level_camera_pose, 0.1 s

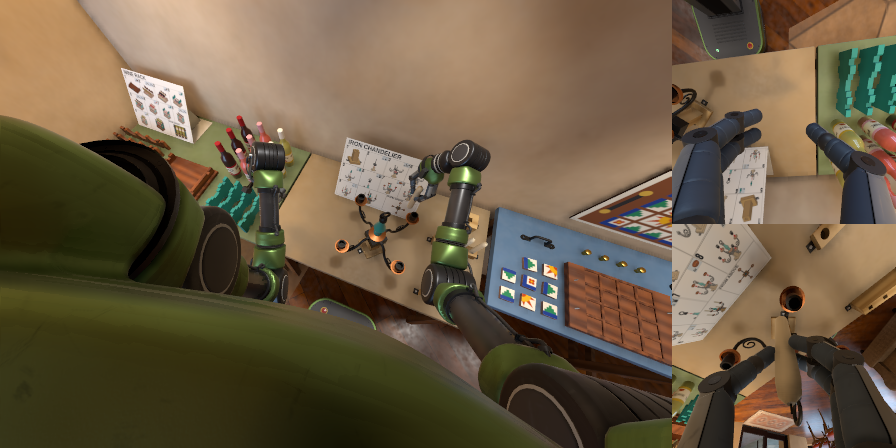R 291 689 436, -12 98 -15, 50 -7 -87, 13, tips 0 -16 144, 12 14 146, -12 13 146. L -230 681 435, 3 100 -3, -83 4 56, 48, tips 0 33 146, 12 -32 147, -12 -32 146. Base. Camera 1828, 0 91 42, 100 0 0
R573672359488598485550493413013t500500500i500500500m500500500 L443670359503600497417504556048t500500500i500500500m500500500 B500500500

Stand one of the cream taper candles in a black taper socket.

R555671364491598484562493422000t500511496i500492497m500492497 L443670359503600497417504556049m500499500
